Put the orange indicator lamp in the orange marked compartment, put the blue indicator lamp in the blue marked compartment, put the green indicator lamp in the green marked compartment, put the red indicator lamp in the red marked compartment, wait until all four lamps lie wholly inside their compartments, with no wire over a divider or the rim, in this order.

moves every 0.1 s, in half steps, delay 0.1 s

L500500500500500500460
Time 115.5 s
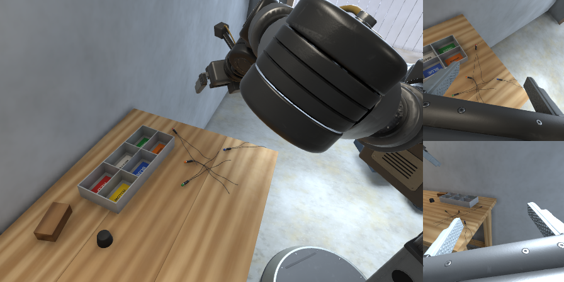C541 R611602473400507503501478598110e726640470 L515589410481573566593493535110e525524304

L496504501500498500460
L491512505500494500460
L480528510498488499460
L468546518495480497460
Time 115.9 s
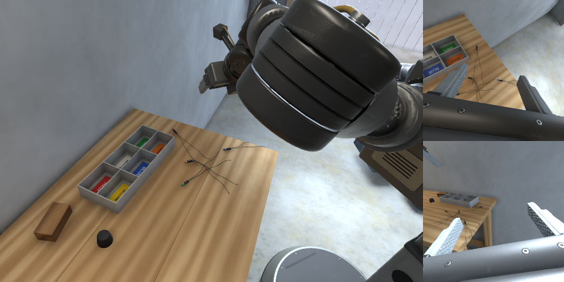C541 R611602473400507503501478598110e726640469 L514591411479573565592493537077e525525305

L457562524495472497468
L454574527493466498500
L455578522493464498500
L460580519493462498500
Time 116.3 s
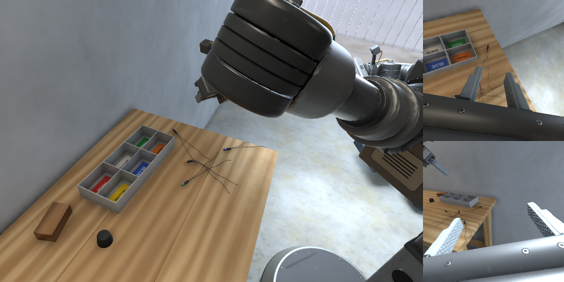C541 R611602473400507503502478598110e726640469 L506603415469576557583493555038e516526317

L468580512493462498500
L476580510493462498500
L483580505493464498500
L490580501493464498500
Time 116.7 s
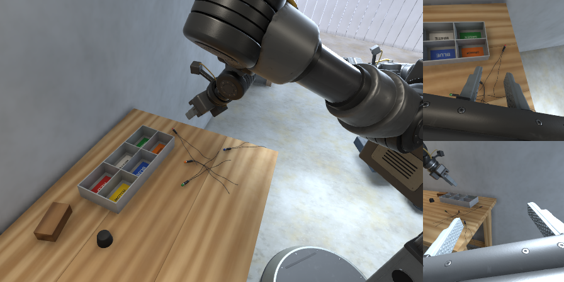C541 R611602473400507503502478598110e726640469 L499619418457579543566495575038e510524339

L496582495493464498500
L503580491493464498500
L509576489494466495500
L512568486495470497500e505538605
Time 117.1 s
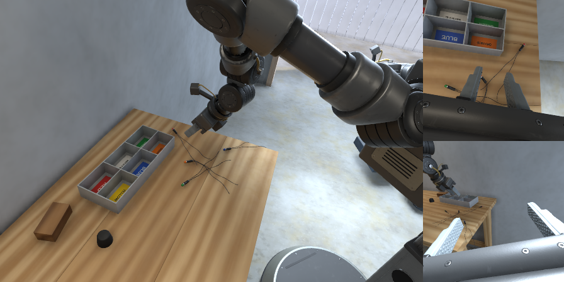C541 R611602473400507503502478598110e726640470 L499635417450582528546498589038e509525367

L510552486495476497500e501542573
L509534489498484499500e498536542
L505518494498490499500e498520520
Le498510507
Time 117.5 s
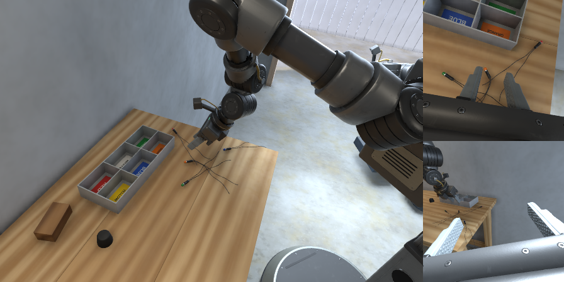C541 R611602473400507503501478598110e726640469 L501645414448583518532500595038e510532383

hold
hold
L499500498500498500500
L499500498499492498500e498504499
L501502496498484494500e495510497
